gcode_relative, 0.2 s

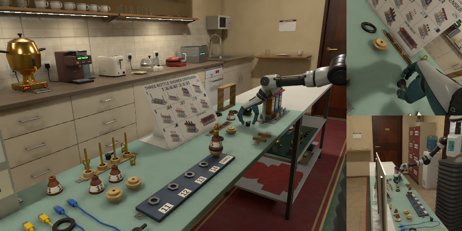R 505 -480 24, 0 -1 -100, 99 11 0, 37, tips 15 22 124, 23 73 125, 6 74 125, -10 40 66, -22 39 59. Base. Camera 348 835 459, 39 -87 -29, -92 -40 -3

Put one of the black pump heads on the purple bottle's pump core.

G91 G1 X-0.4 Y0.0 Z-0.1 A0.0 B0.0 C0.0 S39.5
